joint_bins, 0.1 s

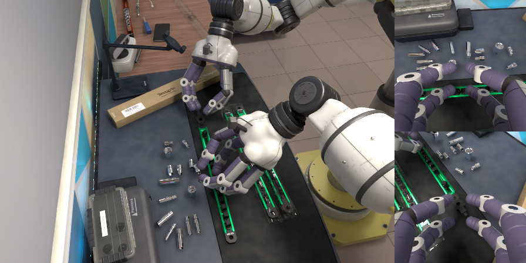R joints 45 6 -45 95 -129 81 -104, 722 159 46, 21 62 -75, 95 -31 0, 26, tips 29 -26 235, 29 25 235, -29 26 234, -29 -26 234. L joints 67 69 -80 134 -145 79 -10, 676 447 68, 65 13 -75, 18 -98 -1, 18, tips 29 22 234, 29 -22 235, -29 -24 235, -29 25 235. Torso joints 560. Camera 664 918 784, 7 -66 -75, -100 -8 -2

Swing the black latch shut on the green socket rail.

128 127 128 128 128 128 129 32 128 128 128 128 128 128 128 128 128 128 128 128 128 128 128 128 128 128 128 23 128 128 128 128 128 128 128 128 128 128 128 128 128
